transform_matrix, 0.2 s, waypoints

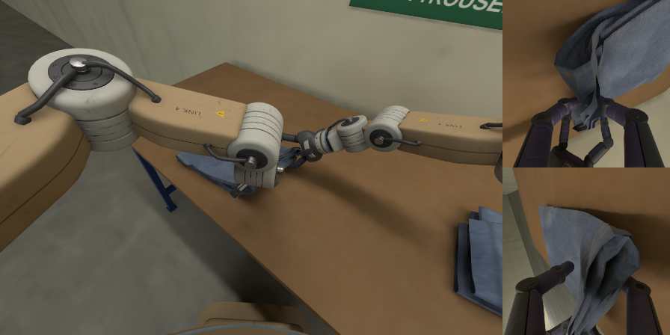R 565 -55 860, 33 68 -65, -42 -51 -75, 33, tips 0 -26 145, 0 24 146. L 477 -11 877, 62 -8 -78, 58 72 38, 8, tips 0 15 144, 0 -9 142. Base. Head 3 49. Camera 105 3 1319, 66 4 -75, 6 -100 0
right matrix: 0.849 -0.416 0.327 0.565 -0.516 -0.515 0.685 -0.055 -0.116 -0.750 -0.651 0.860; gripper: 0.033; thumb: 0.000 -0.026 0.145; index: 0.000 0.024 0.146
left matrix: -0.537 0.576 0.617 0.477 0.686 0.723 -0.078 -0.011 -0.491 0.382 -0.783 0.877; gripper: 0.008; thumb: 0.000 0.015 0.144; index: 0.000 -0.009 0.142
base: 0.000 0.000 0.000
head: 0.058 0.848

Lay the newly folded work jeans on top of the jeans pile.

right matrix: 0.848 -0.418 0.324 0.565 -0.516 -0.519 0.681 -0.055 -0.116 -0.745 -0.656 0.863; gripper: 0.049; thumb: 0.000 -0.031 0.146; index: 0.000 0.035 0.148
left matrix: -0.537 0.576 0.617 0.476 0.687 0.723 -0.078 -0.011 -0.490 0.382 -0.783 0.876; gripper: 0.000; thumb: 0.000 -0.015 0.127; index: 0.000 0.026 0.118
